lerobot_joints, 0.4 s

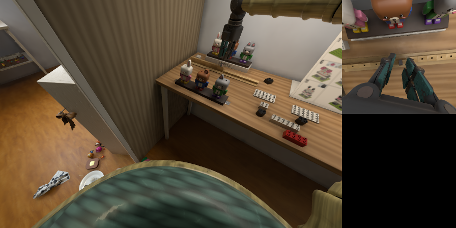R joints 123 22 59 73 -62 -82 -92, 897 -107 862, 9 -4 -99, -72 -69 -4, 28. Torso joints 314. Base. Head 15 50. Camera 125 20 1158, 62 17 -77, 26 -97 0
{"j1.pos": 123.2, "j2.pos": 22.2, "j3.pos": 59.4, "j4.pos": 73.3, "j5.pos": -61.5, "j6.pos": -82.3, "j7.pos": -92.2, "grip.pos": 25, "t1.pos": 314.0, "forward.pos": 0.0, "left.pos": 0.0, "turn_left.pos": 0.0, "pan.pos": 15.0, "tilt.pos": 49.9}

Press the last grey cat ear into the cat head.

{"j1.pos": 119.3, "j2.pos": 21.9, "j3.pos": 63.2, "j4.pos": 68.0, "j5.pos": -59.8, "j6.pos": -87.8, "j7.pos": -117.3, "grip.pos": 25, "t1.pos": 313.5, "forward.pos": 0.0, "left.pos": 0.0, "turn_left.pos": 0.0, "pan.pos": 15.1, "tilt.pos": 49.9}
